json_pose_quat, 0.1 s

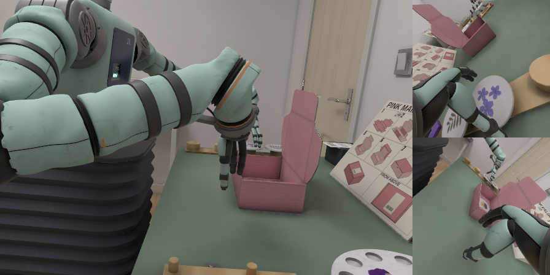R 374 -266 934, 3 7 -100, 34 94 7, 59, tips 12 3 105, 18 75 106, 4 76 106. L 500 376 850, 1 -4 -100, -27 96 -4, 81, tips 13 24 96, 18 -102 95, 3 -102 97. Base. Camera 324 -799 1117, 0 98 -21, 100 1 8
{"right": {"position": [0.374, -0.266, 0.934], "rotation": [0.007, 0.171, 0.985, 0.035], "gripper": 0.059, "thumb": [0.012, 0.003, 0.105], "index": [0.018, 0.075, 0.106], "middle": [0.004, 0.076, 0.106]}, "left": {"position": [0.500, 0.376, 0.850], "rotation": [0.001, -0.135, 0.991, -0.019], "gripper": 0.081, "thumb": [0.013, 0.024, 0.096], "index": [0.018, -0.102, 0.095], "middle": [0.003, -0.102, 0.097]}, "base": [0.000, 0.000, 0.000]}

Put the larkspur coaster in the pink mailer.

{"right": {"thumb": [0.013, 0.003, 0.105]}, "left": {"thumb": [0.013, 0.021, 0.097], "index": [0.018, -0.100, 0.097], "middle": [0.003, -0.099, 0.098]}}
